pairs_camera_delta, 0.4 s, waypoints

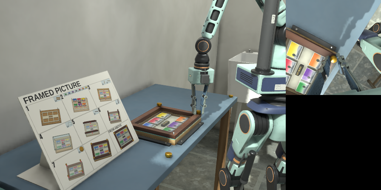R 242 62 1379, -2 96 29, 97 -5 23, 22. Base. Camera 516, 2 -96 -29

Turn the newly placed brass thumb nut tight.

grip=+10 | base forward=+0 left=+0 turn_left=+0.0
